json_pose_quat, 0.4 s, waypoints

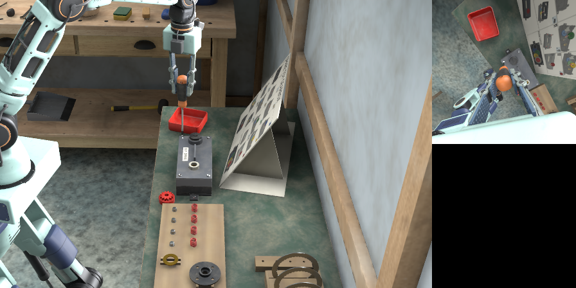R 401 388 245, 0 0 -100, 100 -9 0, 32. Base. Camera 799 -1054 1051, -16 81 -56, 98 22 3
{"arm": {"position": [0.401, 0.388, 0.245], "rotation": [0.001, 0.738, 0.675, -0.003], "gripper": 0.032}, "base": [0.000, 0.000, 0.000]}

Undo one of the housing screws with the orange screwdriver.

{"arm": {"position": [0.399, 0.388, 0.245], "rotation": [0.002, 0.961, 0.277, -0.002], "gripper": 0.000}}
